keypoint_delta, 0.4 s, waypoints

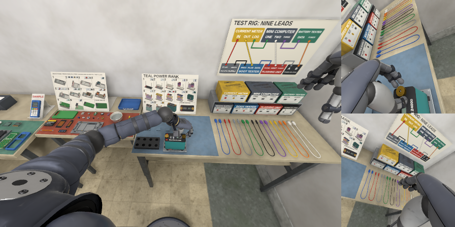R 316 180 223, 0 100 0, 34 0 94, 96, tips 15 -12 123, 21 106 124, 4 106 125, -13 107 122, -28 104 102. L 77 618 426, 0 100 -1, -95 -1 -32, 25, tips 14 -27 124, 24 -66 125, 7 -67 125, -10 -42 60, -22 -40 54. Base. Camera 740, 0 71 70, 100 0 0

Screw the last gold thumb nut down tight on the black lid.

R501500500 L500499501522501472480500532t501501500i500500500m500500500r500501505l500501504 B500500500
